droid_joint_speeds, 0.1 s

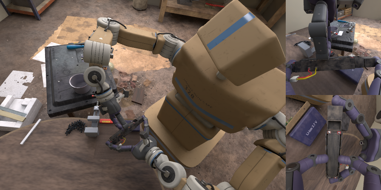R joints 129 39 -86 95 -62 32 70, 506 -104 590, -1 67 -75, -2 75 67, 17, tips 0 -18 130, 0 16 130. L joints 87 8 -41 88 -70 -4 150, 492 -103 585, 1 -91 -40, -100 -1 0, 126, tips 0 88 137, 0 -86 137. Torso joints 12. Camera 624 52 1121, -45 -37 -82, -76 64 13

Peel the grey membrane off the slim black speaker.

[0.02, 0.03, 0.01, 0.02, -0.02, 0.02, 0.00, 0.98, 0.000, 0.000, 0.000, 0.000, 0.000, 0.000, 0.00, 0.00, 0.00, 0.00, 0.00, 0.00, 0.00, 0.00, 0.000, 0.000, 0.000, 0.000, 0.000, 0.000, 0.000]
